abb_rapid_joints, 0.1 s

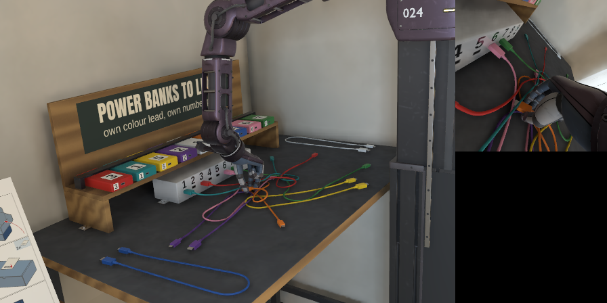R joints 26 77 -105 79 -77 48 0, 65 -464 856, 1 7 -100, -99 15 0, 11, tips 11 27 105, 21 50 106, 5 51 105, -8 34 50, -17 33 45. Torso joints 872. Base. Camera 1058 238 1322, -76 -58 -29, -59 81 -9
MoveAbsJ [26.3,76.7,-104.9,79.1,-77.3,48.2,-0.1], vmax, fine, tool0;
g_MoveTo 11.2;
Set_thumb [11.4,26.7,104.9];
Set_index [20.7,49.7,105.9];
Set_middle [5.2,51.4,105.1];
Set_ring [-7.9,33.7,50.2];
Set_little [-17.4,33.0,45.4];
Set_torso [871.5];
Set_base [0.0,0.0,0.0];

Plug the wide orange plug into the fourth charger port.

g_MoveTo 0.0;
Set_thumb [14.2,43.0,99.8];
Set_index [19.0,41.4,102.9];
Set_middle [4.9,45.2,102.3];
Set_ring [-8.4,33.7,48.5];
Set_little [-17.4,33.0,43.9];
